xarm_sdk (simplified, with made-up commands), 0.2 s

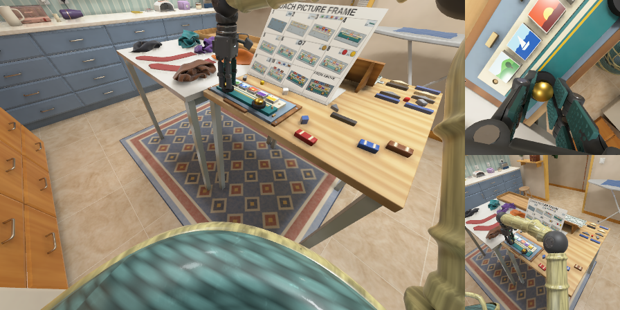R 675 285 878, 0 0 -100, -100 1 0, 27. Base. Camera 110 30 1135, 62 25 -74, 38 -92 0
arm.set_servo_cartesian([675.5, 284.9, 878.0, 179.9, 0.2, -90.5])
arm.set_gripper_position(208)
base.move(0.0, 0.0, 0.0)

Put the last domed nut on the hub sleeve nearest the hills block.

arm.set_servo_cartesian([676.3, 285.3, 876.7, 180.2, -0.2, -119.5])
arm.set_gripper_position(1)
